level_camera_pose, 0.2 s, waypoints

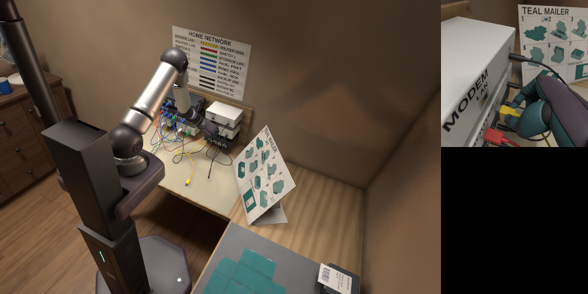R 40 853 1127, 26 86 44, 88 -2 -47, 3, tips 16 34 124, 16 58 125, 7 45 63, -10 43 56, -22 42 51. Base. Camera 997, 6 64 76, 100 -9 0
R510713532526586544588498453003t500500500i500500500m500500500r500500500l500500500 B500500500

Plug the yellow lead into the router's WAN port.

R511713534528586543586497450000t506533483i507467482r500499500
